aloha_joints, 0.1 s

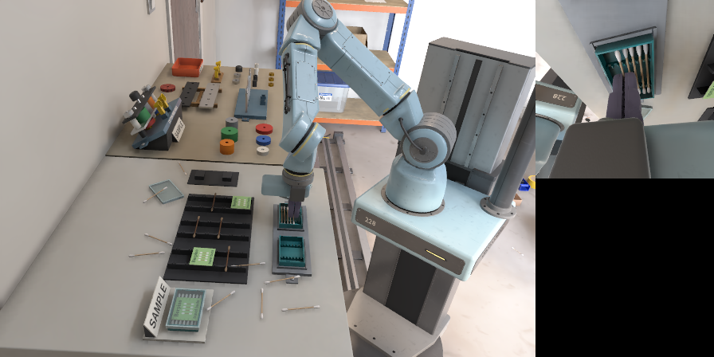R joints -103 -53 -104 132 -86 67 -15, 399 -143 29, 0 0 -100, 65 -76 0, 1. Torso joints 536. Camera 1060 328 639, -64 -54 -54, -67 74 5
[-1.806, -0.919, -1.813, 2.302, -1.496, 1.164, -0.257, 0.01, 0.536]

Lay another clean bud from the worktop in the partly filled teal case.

[-1.806, -0.919, -1.813, 2.303, -1.496, 1.164, -0.256, 0.23, 0.536]
